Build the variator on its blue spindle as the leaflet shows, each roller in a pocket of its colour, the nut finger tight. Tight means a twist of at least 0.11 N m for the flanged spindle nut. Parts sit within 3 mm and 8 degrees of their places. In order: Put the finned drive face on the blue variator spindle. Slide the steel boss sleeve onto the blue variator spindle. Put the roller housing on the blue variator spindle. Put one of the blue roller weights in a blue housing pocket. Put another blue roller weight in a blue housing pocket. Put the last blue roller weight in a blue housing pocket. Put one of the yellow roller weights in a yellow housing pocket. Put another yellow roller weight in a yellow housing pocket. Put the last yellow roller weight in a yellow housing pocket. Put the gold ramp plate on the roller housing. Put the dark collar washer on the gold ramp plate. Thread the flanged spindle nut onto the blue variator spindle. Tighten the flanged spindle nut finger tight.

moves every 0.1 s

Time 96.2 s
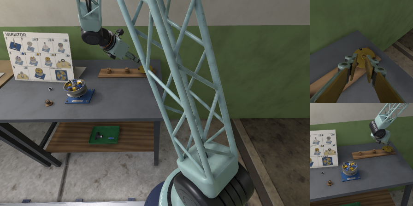C548 R472617450543572554573507432025e480465343

R522514514495493493500
R513514509498496495500
R505509504
R502503501500500499500
R500500500500500500500
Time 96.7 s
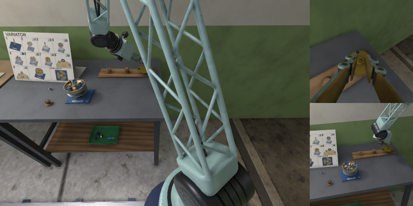C548 R477621454545572554577500436025e481468349

hold
R500502500500500500517
R504508504
R507516509
R509522511
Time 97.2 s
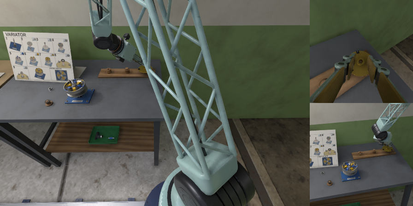C548 R479626456545572553577499436041e480470352

R508520510
R507516508
R505512506
hold
R500502501
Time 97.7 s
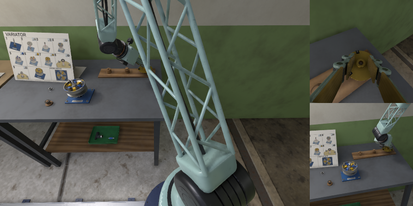C548 R482633459545572554577499436042e480474358

hold
hold
R500500500500500500473
R500500500
hold
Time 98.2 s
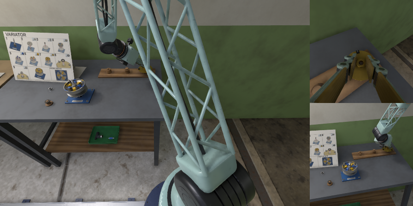C548 R482633459545572554577500436027e480474358

hold
hold
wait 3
R500489500501499500500
R497477498
R489469492502496502500
